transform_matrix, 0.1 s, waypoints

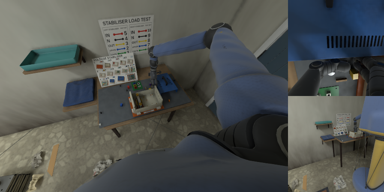R 808 -338 811, -13 1 -99, -99 8 13, 22, tips 0 22 142, 15 65 178, -15 67 178. Base. Head -17 53. Camera 129 -29 1582, 58 -18 -80, -30 -96 0
matrix: -0.085 -0.988 -0.126 0.808 -0.996 0.084 0.013 -0.338 -0.003 0.127 -0.992 0.811; gripper: 0.022; thumb: 0.000 0.022 0.142; index: 0.015 0.065 0.178; middle: -0.015 0.067 0.178
base: 0.000 0.000 0.000
head: -0.300 0.918

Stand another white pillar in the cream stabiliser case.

matrix: -0.080 -0.989 -0.122 0.808 -0.997 0.078 0.016 -0.338 -0.006 0.123 -0.992 0.826; thumb: 0.000 0.022 0.141; middle: -0.015 0.066 0.178
head: -0.286 0.917
